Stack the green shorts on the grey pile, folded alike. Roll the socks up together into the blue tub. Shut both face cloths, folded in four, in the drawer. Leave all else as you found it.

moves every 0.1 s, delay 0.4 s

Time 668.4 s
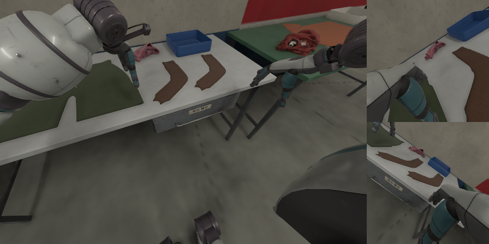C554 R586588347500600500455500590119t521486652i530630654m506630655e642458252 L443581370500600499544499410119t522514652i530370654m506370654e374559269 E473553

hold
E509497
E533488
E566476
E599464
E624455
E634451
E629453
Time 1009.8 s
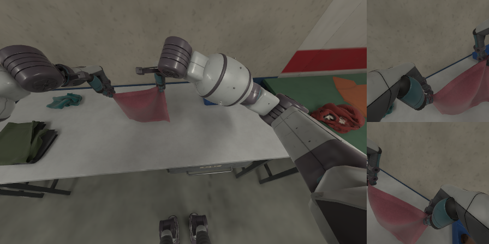C555 R473597365484598511477486596000t521550654i531564655m507563654e593595323 L416597356512598515508514401000t522453653i531436655m506449649e330554238 E494554

hold
hold
hold
R501503498500502499500 L500503498499499501500
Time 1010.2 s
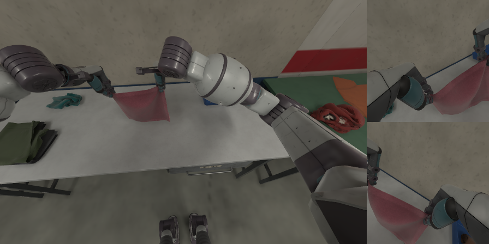C555 R473597365484598511477486596000t521550654i531564655m507563654e593595323 L416597356512598515508514401000t522453653i531436655m506449649e330554238 E494554

R501506496500502498500e499499501 L500506496499499502500
R501510494500503497500e499500501 L500510494500498503500
R502511493501504497500 L500512493500497503500
R502513492501504496500 L501513492499496503500
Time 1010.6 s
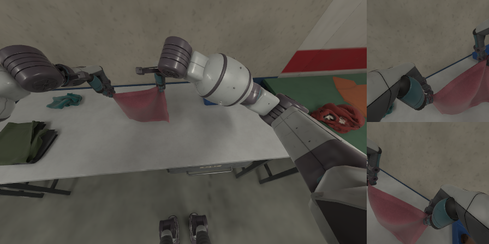C555 R473597365484598511477486596000t521550654i531564655m507563654e593595323 L416597356512598515508514401000t522453653i531436655m506449649e330554238 E494554

R502512493500504496500 L501512493499496504500
R502510495500503497500 L500510494
R501508496500502498500 L500508496500498502500
L500504497
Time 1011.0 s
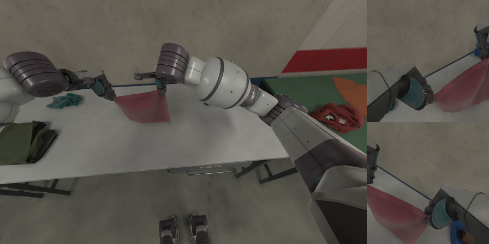C555 R473600363487598511481486597000t521550654i531564655m507563654e592595323 L416600354509598515510514402000t522453653i531436655m506449649e330555238 E494554

R500501499500501499500
L499500500
hold
hold
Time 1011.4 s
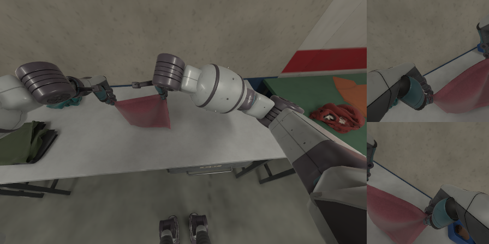C555 R474606360492599513485486598000t521550654i531564655m507563654e591597323 L416605351504599514515514402000t522453653i531436655m506449649e330556239 E494554

hold
hold
hold
hold
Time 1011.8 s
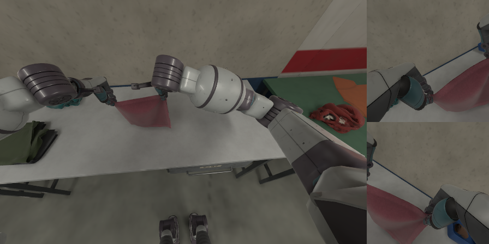C555 R475606360493599513485486598000t521550654i531564655m507563654e590597323 L416606351503599514515514402000t522453653i531436655m506449649e330556239 E494554

hold
hold
hold
hold
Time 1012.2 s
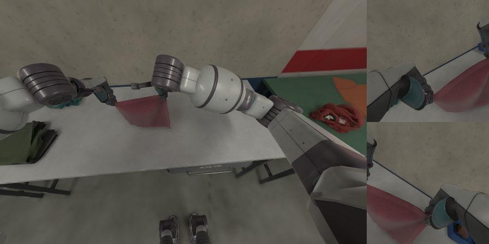C555 R475606360493599513485486598000t521550654i531564655m507563654e590597323 L416606351503599514515514402000t522453653i531436655m506449649e330556239 E494554

hold
R500501504 L499502504499500501500
R499503509 L498504509
R499505512499500500500 L498506512499500500500
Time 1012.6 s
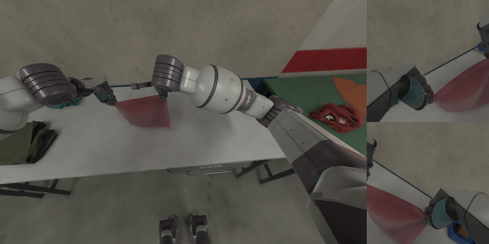C555 R474606360493599513485486598000t521550654i531564655m507563654e590597323 L416606351503599514515514402000t522453653i531436655m506449649e330556239 E494554

R499506513 L498507513
R499506513499500500500 L497507513499500500500
R498506513499500500500 L497507513499500500500
R498507515499500500500e500497502 L497508515499500500500
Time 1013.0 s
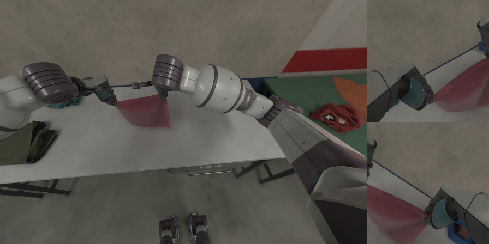C555 R474606362493599513485486598000t521550654i531564655m507563654e590597323 L415607353502599514515513402000t522453653i531436655m506449649e331557241 E494554

R498508517499500500500 L497509517498500500500
R498510519498500500500 L496511518
R497511520 L495512520498500499500e504503512
R498513521498500500500 L495514521
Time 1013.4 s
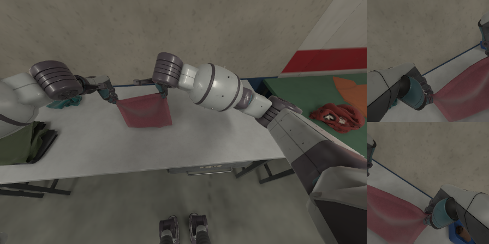C555 R474609367493599511485488598000t521550654i531564655m507563654e590597323 L414609357503599512515512402000t522453653i531436655m506449649e332559244 E494554

R498514522498500500500 L495513522499499500500
R497517523498500500500 L496516523498499500500
R497517524498500500500 L496516524498500500500
R496517525498500500500e493500502 L496517524498500500500
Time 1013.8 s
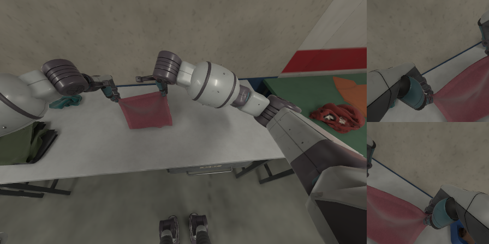C555 R473613375493599508485491598000t521550654i531564655m507563654e589597324 L413614366503600509515508401000t522453653i531436655m506449649e334561250 E494554

R496517524e493499503 L496518524498500500500
R496518523499500500500 L496518524498500500500
R497518523498500500500 L496518523498500500500
R497517522 L496516522e509505515
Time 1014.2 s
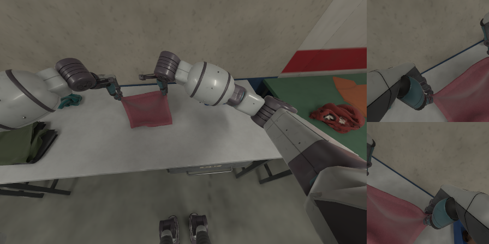C555 R472620385494600504484495599000t521550654i531564655m507563654e586598324 L411621375504600506515505401000t522453653i531437655m506449649e337565257 E494554

R497516521499501500500 L497516521499500499500
R497516519499501500500 L497515520
R497515518 L497516518499500500500
R497514517500500500500 L497514517
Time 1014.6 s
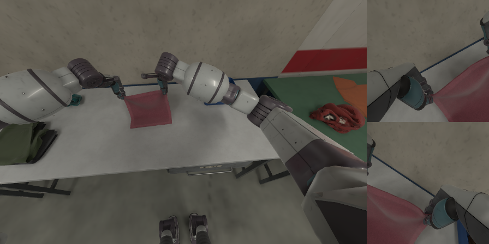C555 R470627394494600502484498599000t521550654i531564655m507563654e582598325 L409628384504600502515502401000t522453653i531437655m506449649e341569265 E494554

R498512516 L497512516
R498511514 L497511514
R498510512 L498510512
R498509511 L498508511
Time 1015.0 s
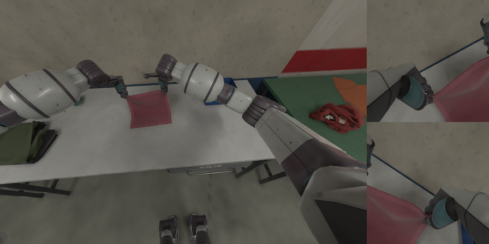C555 R469635404495600499485500599000t521550654i531564655m507563654e578599326 L408636394505600500515499401000t522453653i531437655m506449649e345572271 E494554

R499508510 L498508510
R499508510e496498502 L498508510
R499507508 L498507508
R499504505 L500504505
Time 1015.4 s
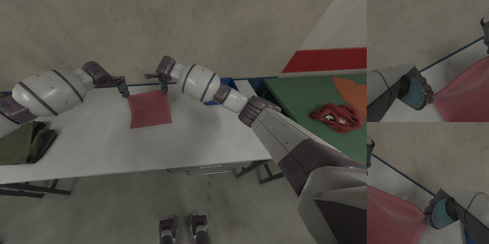C555 R468640410495600499485500599000t521550654i531564655m507563654e574600326 L407641400505600500515499401000t522453653i531437655m506449649e349574275 E494554

hold
hold
hold
hold
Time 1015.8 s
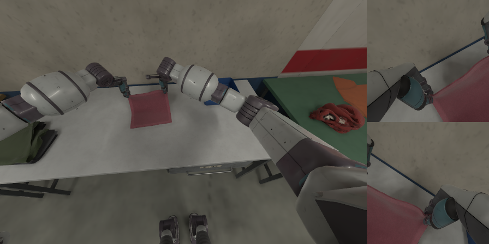C555 R467643414495600499485500599000t521550654i531564655m507563654e572599327 L406644405505600500515499401000t522453653i531437655m506449649e351576277 E494554

hold
hold
R501500495501500500500 L500500495502500500500e496497495
R502500490503500500500 L501500489503500501500e492498490
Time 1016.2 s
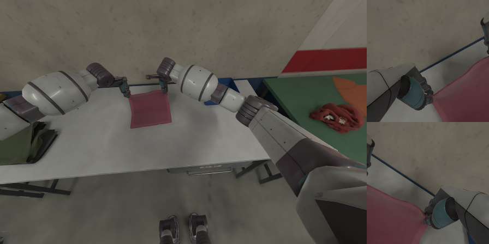C555 R467643415495600499485500599000t521550654i531564655m507563654e572600327 L406644405505600500515499401000t522453653i531437655m506449649e351576278 E494554

R502500488504500500500 L502500486504500501500e491500487
R503501487505500501500 L503501485505500500500
R503499486505500501500 L504499484506500500500
R503502483505500501500 L504501481506500501500
R504502481506500501500 L504502480506500501500
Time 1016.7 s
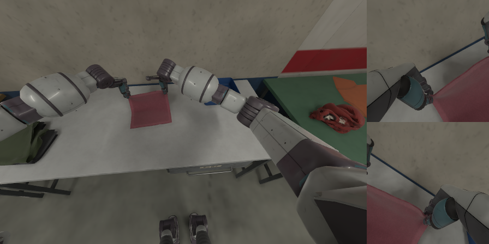C555 R467643413494600501485498599000t521550654i531564655m507563654e573601326 L406644403504600502515502401000t522453653i531437655m506449649e350576275 E494554

R504503480507500501500 L503503479507500501500
R504506478509500501500e516511487 L504505477509500501500
R504508478510500501500e517512485 L503507476511500501500
R503511477511500502500e516516482 L504511477512500502500
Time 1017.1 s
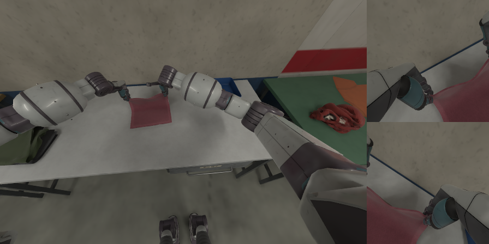C555 R468643407493599509485490598000t521550654i531564655m507563654e579604323 L408644396503599511515510402000t522453653i531436655m506449649e346577268 E494554

R503515477512500502500e515520480 L504516477512500502500
R503518477512500502500e513521479 L504519478512500502500
R504518478512500502500e512520478 L503518479512500502500
R503516479511500501500e510518479 L504516480511500502500
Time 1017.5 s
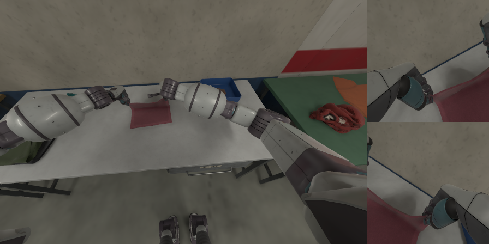C555 R470645398491597522485477596000t521550654i531564655m507563654e586609317 L409646387502597524515524404000t522453653i531436655m506449649e341579258 E494554

R503515480510500501500e508516481 L504515480509500502500
R503514482509500501500 L503514483508500501500
R503513485507500501500 L502513485508500501500
R502511487506500501500 L502512487507500501500
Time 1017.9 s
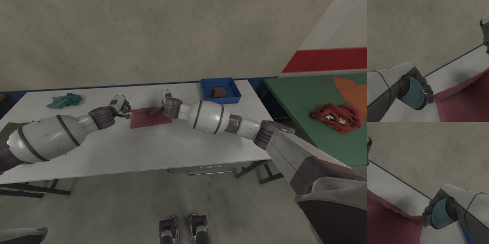C555 R471651389488591539486460591000t521550654i531563655m507563654e592618308 L410653378499591541514541410000t522453653i531436655m506449649e340585248 E494554

R501510488506500501500 L501510489505500501500
R501509490505500501500 L501509490505500501500e501504494
R501508491504500501500 L501508491504500501500
R501504495 L501505495
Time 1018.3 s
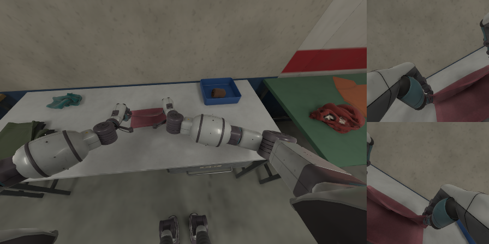C555 R473657382487586550487448585000t521549654i531563655m507563654e595624300 L412658371497585552513552416000t522453653i531436655m506449649e340590241 E494554

R501503498501500500500 L501502498501500500500
hold
hold
hold
